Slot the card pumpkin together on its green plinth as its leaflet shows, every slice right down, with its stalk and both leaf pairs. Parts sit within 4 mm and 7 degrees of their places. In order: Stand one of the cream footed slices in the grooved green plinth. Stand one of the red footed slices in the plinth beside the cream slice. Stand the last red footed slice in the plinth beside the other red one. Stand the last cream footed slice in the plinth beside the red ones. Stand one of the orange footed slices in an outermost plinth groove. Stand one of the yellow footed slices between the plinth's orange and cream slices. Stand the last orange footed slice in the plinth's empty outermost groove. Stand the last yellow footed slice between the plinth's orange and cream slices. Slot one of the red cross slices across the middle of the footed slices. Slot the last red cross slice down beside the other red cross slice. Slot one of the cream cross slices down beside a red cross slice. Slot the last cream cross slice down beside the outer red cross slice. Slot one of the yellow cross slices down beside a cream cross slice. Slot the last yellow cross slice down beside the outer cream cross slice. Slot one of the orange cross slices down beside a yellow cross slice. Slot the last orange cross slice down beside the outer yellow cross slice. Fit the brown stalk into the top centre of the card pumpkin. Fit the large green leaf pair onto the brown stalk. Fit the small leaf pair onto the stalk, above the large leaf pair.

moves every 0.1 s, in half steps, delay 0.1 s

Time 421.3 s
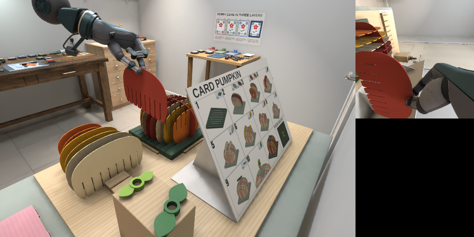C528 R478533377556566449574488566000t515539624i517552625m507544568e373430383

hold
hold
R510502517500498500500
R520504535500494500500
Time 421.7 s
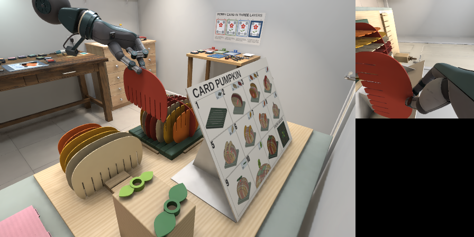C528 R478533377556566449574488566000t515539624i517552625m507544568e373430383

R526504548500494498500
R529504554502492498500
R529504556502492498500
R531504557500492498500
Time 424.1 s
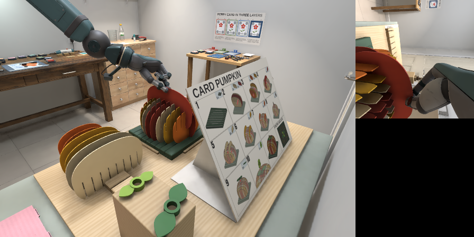C528 R493555404563565458565485574000t515539624i517552626m507544568e376465394

R498516502
R498534502
R498544502
R498538502
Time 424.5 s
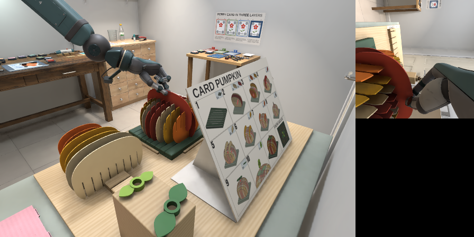C528 R493560404563565458565485574000t515539624i517552626m507544568e375471394

R498524502
hold
hold
hold
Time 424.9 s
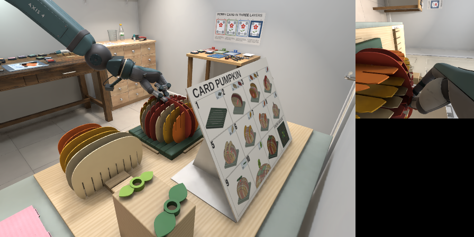C528 R493564405563565458565485574000t515539624i517552626m507544568e375475394

R500500500t501503499i501497499
Rt501500500i500499500
Rt500498500i500502500
Rt500496500i499503500
Rt500497500i500503499
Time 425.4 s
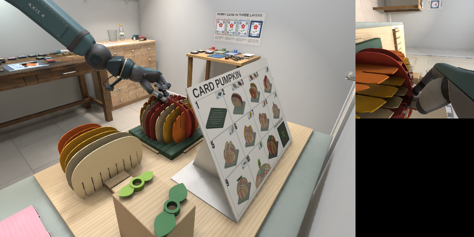C528 R493564405563565458565485574000t515537624i517552626m507544568e375475394

Ri499505500
Ri500503499
hold
R500492500t501498500i500501500
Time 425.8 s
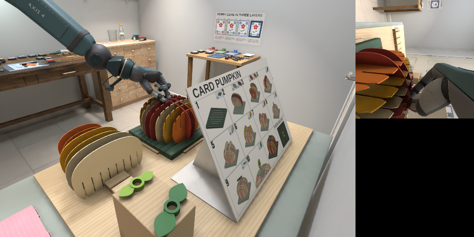C528 R493564405563565458565485574000t515535624i516556625m507544568e375475394

R500476500
R492470487i499504500m500500501
R476478465498504500500m500499503
R464488441498508500500t499500500m500500505
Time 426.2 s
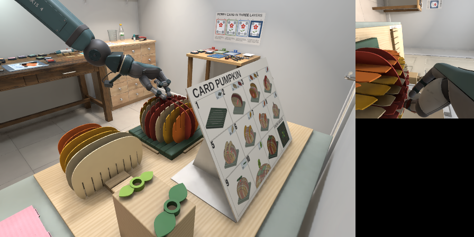C528 R492560404563565458565485574001t516534624i516557625m507544568e376469394

R454494423498510502500
R449496416498512502500
R447496414498512500500m499500502
R447496414498512500500
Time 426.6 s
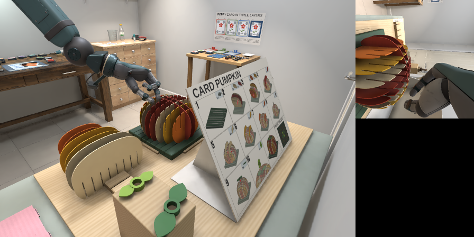C528 R481558387560565452571486569003t515534624i516560625m507544573e377454386

R451496415498512502500
R457498426498510502500
R467500443498508502500
R481500463
